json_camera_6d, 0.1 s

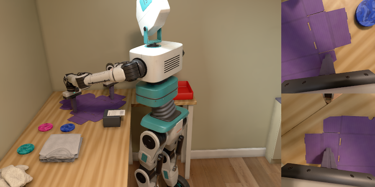R -229 36 2037, 2 91 42, -64 33 -70, 0. L -483 127 1856, 3 91 41, -64 33 -69, 0. Base. Camera 873, -4 -91 -41
{"right": {"position": [-0.229, 0.036, 2.037], "rotation": [0.771, 0.254, -0.584, -0.637, 0.334, -0.695], "gripper": 0.000}, "left": {"position": [-0.483, 0.127, 1.856], "rotation": [0.770, 0.236, -0.593, -0.637, 0.334, -0.695], "gripper": 0.000}, "base": [0.000, 0.000, 0.000]}

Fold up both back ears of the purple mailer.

{"right": {"position": [-0.206, 0.047, 2.031], "rotation": [0.745, 0.251, -0.619, -0.666, 0.328, -0.670], "gripper": 0.000}, "left": {"position": [-0.478, 0.128, 1.875], "rotation": [0.744, 0.249, -0.620, -0.667, 0.325, -0.670], "gripper": 0.000}, "base": [0.000, 0.000, 0.000]}
